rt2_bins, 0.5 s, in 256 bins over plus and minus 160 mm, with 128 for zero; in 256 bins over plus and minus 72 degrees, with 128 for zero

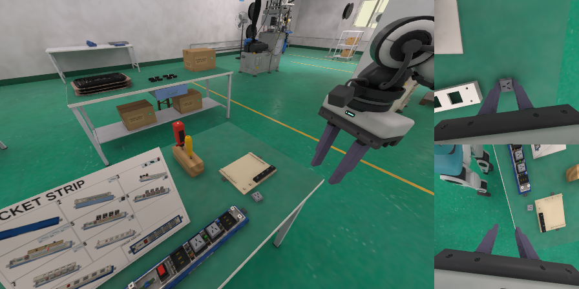R 351 -340 1107, 0 0 -100, 100 0 0, 48. L 497 605 816, 0 0 -100, -53 85 0, 37. Base. Camera 154 -21 1391, 77 -19 -61, -24 -97 0

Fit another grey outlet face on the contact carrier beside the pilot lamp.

0 128 128 128 128 128 128 160 128 128 167 128 128 128 201 128 128 128
